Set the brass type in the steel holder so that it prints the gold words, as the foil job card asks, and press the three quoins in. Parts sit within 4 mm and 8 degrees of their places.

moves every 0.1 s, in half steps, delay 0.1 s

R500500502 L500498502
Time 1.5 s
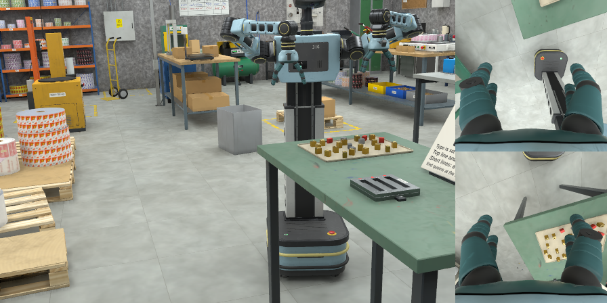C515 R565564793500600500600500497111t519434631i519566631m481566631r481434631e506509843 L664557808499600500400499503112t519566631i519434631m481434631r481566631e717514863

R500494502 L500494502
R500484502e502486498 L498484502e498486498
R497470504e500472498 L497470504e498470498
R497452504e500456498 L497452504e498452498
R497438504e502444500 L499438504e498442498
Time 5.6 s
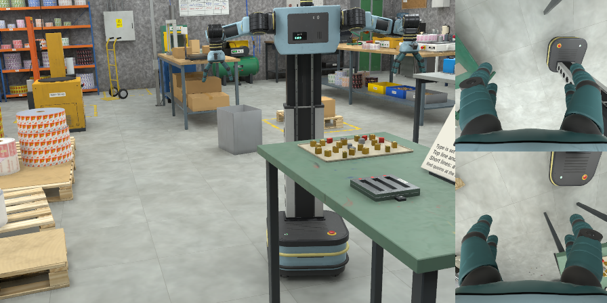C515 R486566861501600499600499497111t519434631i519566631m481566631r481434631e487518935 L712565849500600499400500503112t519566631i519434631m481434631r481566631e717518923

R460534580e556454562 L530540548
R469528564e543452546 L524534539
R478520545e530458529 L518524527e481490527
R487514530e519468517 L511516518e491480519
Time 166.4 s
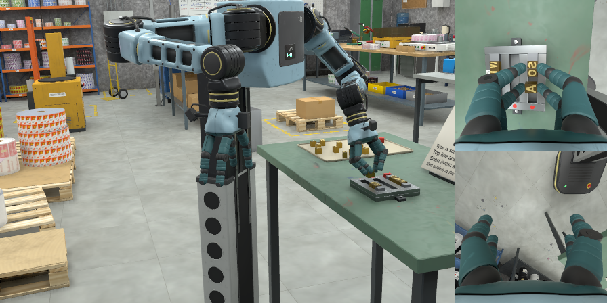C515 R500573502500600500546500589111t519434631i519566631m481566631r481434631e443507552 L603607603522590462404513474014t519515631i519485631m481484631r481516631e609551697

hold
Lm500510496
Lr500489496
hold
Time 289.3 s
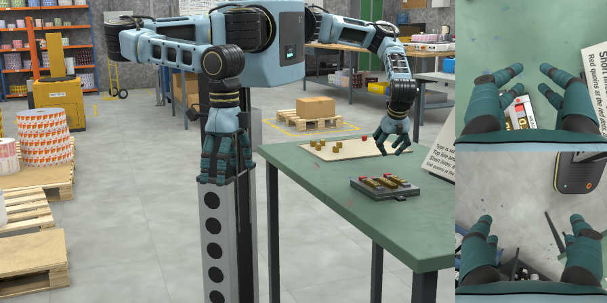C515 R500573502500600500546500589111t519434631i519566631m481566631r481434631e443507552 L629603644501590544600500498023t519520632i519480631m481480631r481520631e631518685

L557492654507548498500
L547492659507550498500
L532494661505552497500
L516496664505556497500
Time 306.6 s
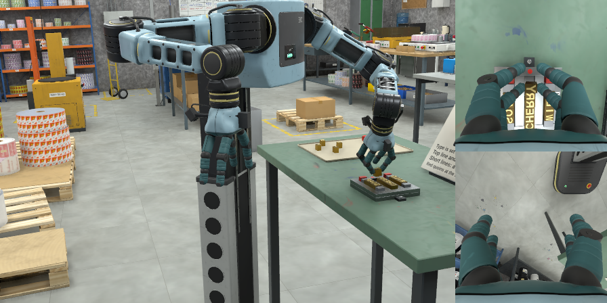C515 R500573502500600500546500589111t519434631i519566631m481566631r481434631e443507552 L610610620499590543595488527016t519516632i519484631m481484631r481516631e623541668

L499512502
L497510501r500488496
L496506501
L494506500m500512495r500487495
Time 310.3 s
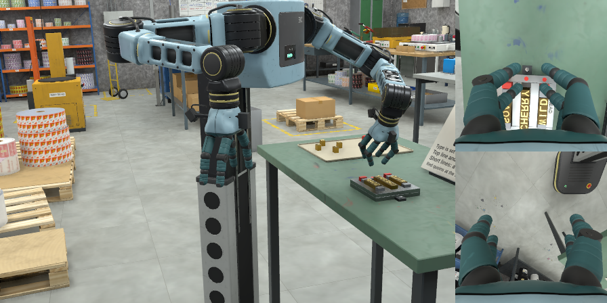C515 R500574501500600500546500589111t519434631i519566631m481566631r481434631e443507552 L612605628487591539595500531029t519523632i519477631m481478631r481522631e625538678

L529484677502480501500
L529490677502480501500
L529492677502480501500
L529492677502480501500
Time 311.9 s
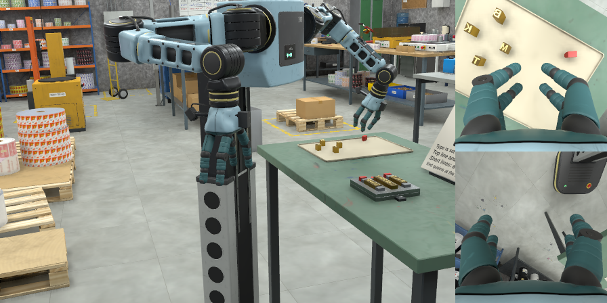C515 R500573502500600500546500589111t519434631i519566631m481566631r481434631e443507552 L631603737471591529572501569029t519523632i519477631m481478631r481522631e593501733

L526518644
L521518613
L514514569
L506508533
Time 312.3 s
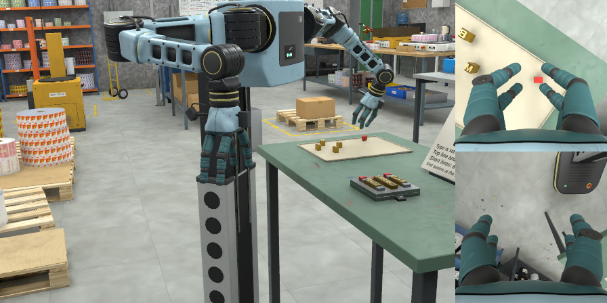C515 R500573502500600500546500589111t519434631i519566631m481566631r481434631e443507552 L635605760469591528567501574029t519523632i519477631m481478631r481522631e596504732

hold
hold
hold
hold
hold
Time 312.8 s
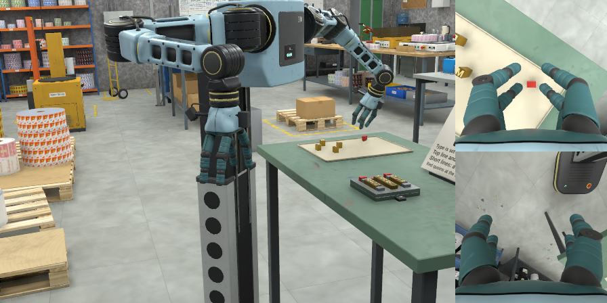C515 R500573502500600500546500589111t519434631i519566631m481566631r481434631e443507552 L635606762469591528568500574029t519523632i519477631m481478631r481522631e597506731

hold
L499500496
hold
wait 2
L501502498
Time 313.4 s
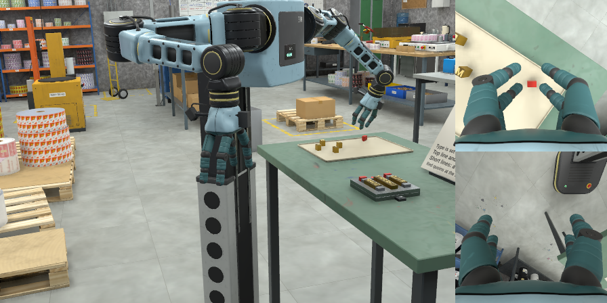C515 R500573502500600500546500589111t519434631i519566631m481566631r481434631e443507552 L635606762469591529568500574029t519523632i519477631m481478631r481522631e597506731

L503518499
L506536500
L506548500
L505552497
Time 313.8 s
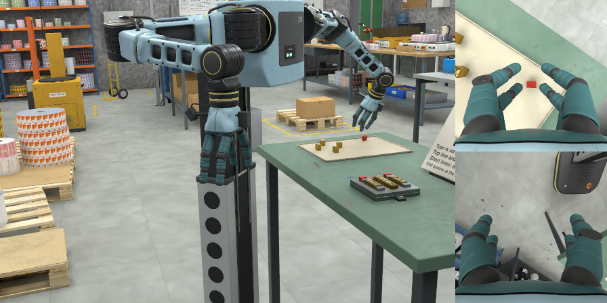C515 R500573502500600500546500589111t519434631i519566631m481566631r481434631e443507552 L636610762469591528568500574029t519523632i519477631m481478631r481522631e598508730

L501544498500500500500
L499534497
hold
hold
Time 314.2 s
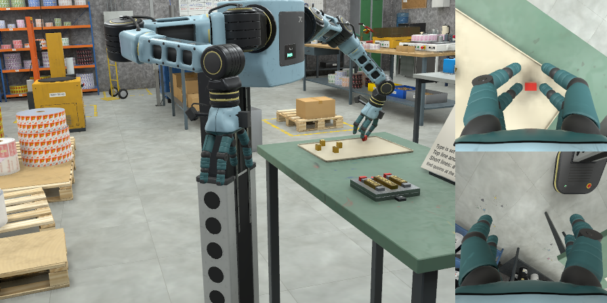C515 R500573502500600500546500589111t519434631i519566631m481566631r481434631e443507552 L636617762469591528567500574029t519523632i519477631m481478631r481522631e602513728

L500502500500500500500
Lt500494499i500506499m500505500r500496500
hold
Lt500494500i500505500m500505500r500496500
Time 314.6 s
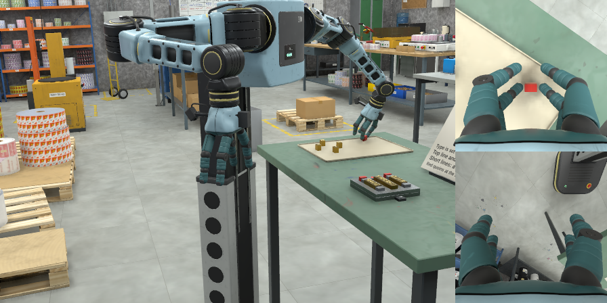C515 R500573502500600500546500589111t519434631i519566631m481566631r481434631e443507552 L636617762469591528567500574027t519521631i519478631m481479631r481521631e602514727

Lt500499500i500501500m500501500r500498500
Lt500494498i500509497m500510497r500491497
Lt500488495i500519492m500519492r500481492
Lt500485493i500523489m500524488r500476489
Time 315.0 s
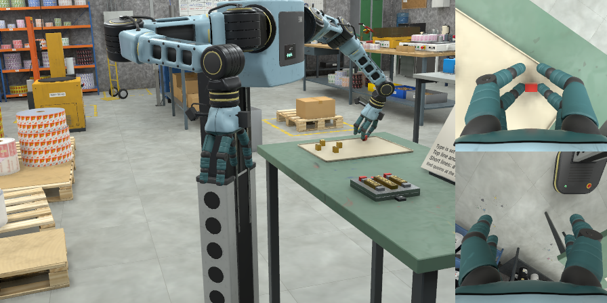C515 R500573502500600500546500589111t519434631i519566631m481566631r481434631e443507552 L636617762469591528567500574011t519514630i519487630m481484631r481517630e603514727

Lt500492496i500514493m500521490r500479491
Lt500508504i500489505m500499501r500499501
Lt500509504i500488505
Lt500507503r500498501
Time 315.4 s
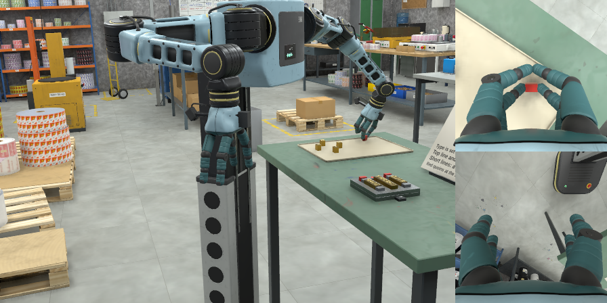C515 R500573502500600500546500589111t519434631i519566631m481566631r481434631e443507552 L636617762469591528567500574002t519511629i519492628m481484631r481517631e603514727

Li500495502
Lm500502500r500497500
L498498499
L498488499r500497499
L498476499m500503499r500496499
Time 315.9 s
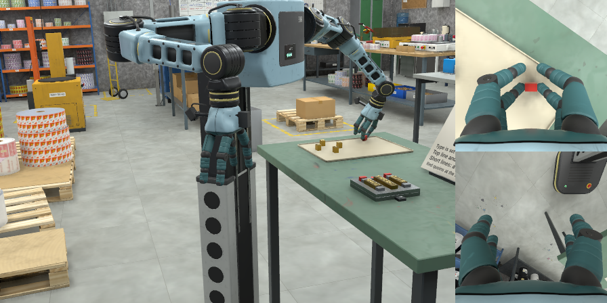C515 R500573502500600500546500589111t519434631i519566631m481566631r481434631e443507552 L636617762469591528567500574015t519516631i519485631m481483632r481517632e603514727

L498456499
L497442491m500504499
L489442448500506500500r500496499
L478450401503512499500m500504499
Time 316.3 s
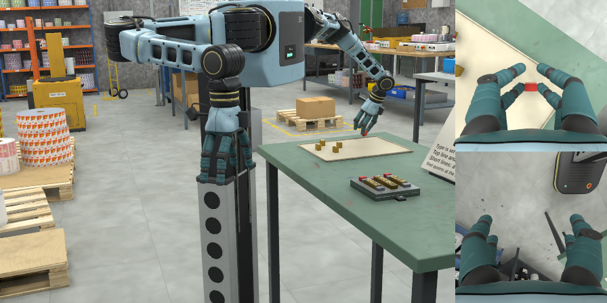C515 R500573502500600500546500589111t519434631i519566631m481566631r481434631e443507552 L636611761469591528568500574015t519516631i519484631m481483632r481517632e600510729

L471464359503516497500m500505499
L465472338503520497500r500495498
L463480329503520497500m500505498
L461486329503520497500
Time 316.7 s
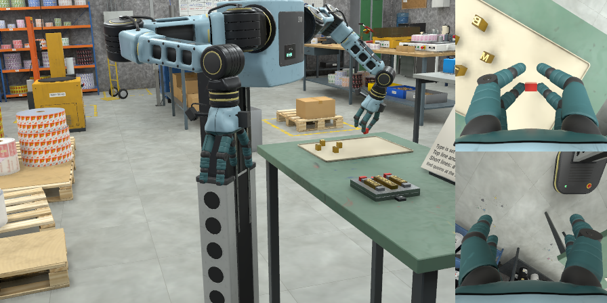C515 R500573502500600500546500589111t519434631i519566631m481566631r481434631e443507552 L632605741473591533574498567015t519516631i519484631m481483632r481517632e594502733

L463490329501520496500r500495498
L463492329501520496500m500506498
L464492327501522498500
L462494327501522498500
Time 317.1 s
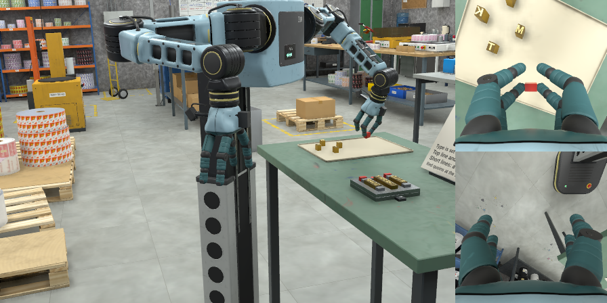C515 R500573502500600500546500589111t519434631i519566631m481566631r481434631e443507552 L627604718479591536580495560015t519516631i519484631m481483631r481516631e595502732

L462496327501520496500r500494498
L464498327501520496500m500507498
L463500329501520496500e577582428
L463500329501522496500e581586408
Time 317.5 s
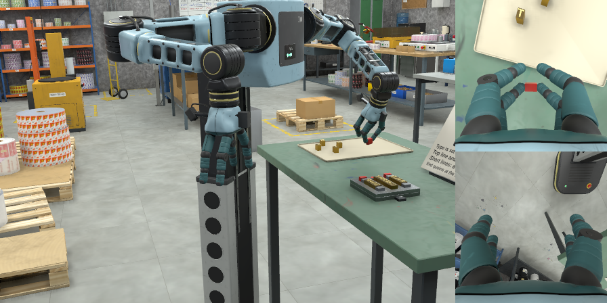C515 R500573502500600500546500589111t519434631i519566631m481566631r481434631e443507552 L621603687485590540587493549015t519516631i519484631m481483631r481516631e604512727

L465500330501522496500e580584391
L463502329501522496500e575584375
L463504331501520496500m500508497r500493497
L463506331499520496500
